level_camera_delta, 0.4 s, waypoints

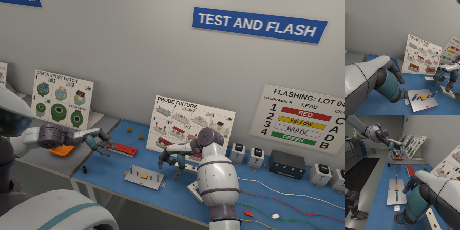R 15 772 623, -30 90 -33, -76 -1 64, 45, tips 21 13 153, 21 103 154, 9 54 93. L -261 728 700, 75 61 -26, -33 0 -94, 8, tips 21 -38 154, 23 -78 155, 9 -54 93. Camera 858, 3 59 81, 100 -4 0

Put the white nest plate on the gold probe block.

R541500494501446499501t500500500i500500500m500500499 L500500500500500500499t500500499i500500500m500500499
